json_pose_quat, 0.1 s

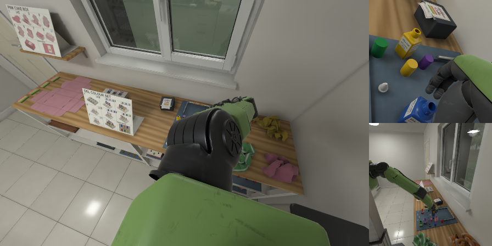R 147 -609 831, -5 -2 -100, 78 -63 -3, 52, tips 15 14 124, 23 80 125, 6 81 125, -10 40 67. Base. Head -72 56. Camera 72 -68 1636, 17 -53 -83, -95 -31 0
{"arm": {"position": [0.147, -0.609, 0.831], "rotation": [0.004, -0.902, -0.432, 0.026], "gripper": 0.052, "thumb": [0.015, 0.014, 0.124], "index": [0.023, 0.080, 0.125], "middle": [0.006, 0.081, 0.125], "ring": [-0.010, 0.040, 0.067]}, "base": [0.000, 0.000, 0.000], "head": [-1.257, 0.977]}

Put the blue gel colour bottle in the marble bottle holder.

{"arm": {"position": [0.148, -0.610, 0.810], "rotation": [-0.010, -0.902, -0.431, 0.024], "gripper": 0.045, "thumb": [0.015, 0.019, 0.124], "index": [0.023, 0.078, 0.125], "middle": [0.006, 0.079, 0.125], "ring": [-0.010, 0.040, 0.066]}}
